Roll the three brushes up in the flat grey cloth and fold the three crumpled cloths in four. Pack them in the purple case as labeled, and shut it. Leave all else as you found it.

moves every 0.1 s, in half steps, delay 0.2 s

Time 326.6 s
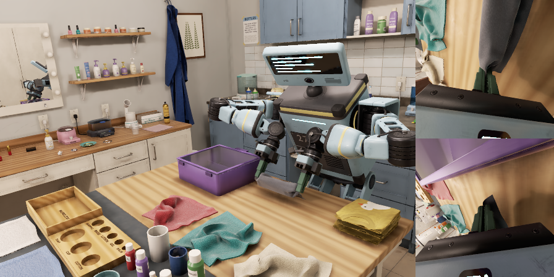C516 R548641575454581463563559550003e512576638 L581642533459585467567553553004e650589490

R484498478491500511500 L486498479488500516500
R486498479491500511500 L484498478487500517500
R486498479491500511500 L484498478487500517500
R484498478491500511500e507496488 L486496479487500517500e510506497
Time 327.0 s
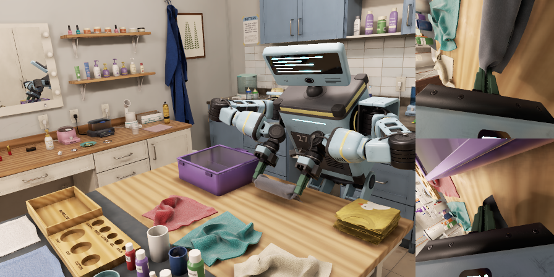C516 R545640570448575458558567546003e513577636 L578642529450576459559565548004e652591490

R484498478491500511500 L486498479487500517500e504504501
R489500481493500509500 L489500481488500516500
R493506487494500508500 L494506485489500514500
R499514492496500505500 L499512492
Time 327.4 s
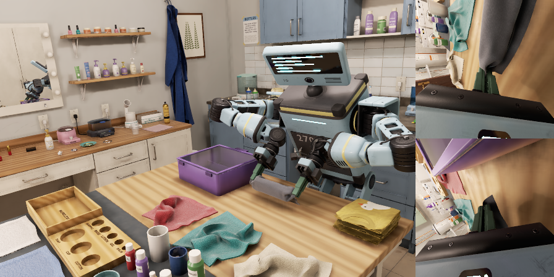C516 R541640565442567454552575542003e515577633 L574642524439563452549578540004e654593490

R506520499 L504518501
R511520506 L511522506501500498500
R514520511 L514522511502500497500
R517518513501500498500 L517520513505500494500
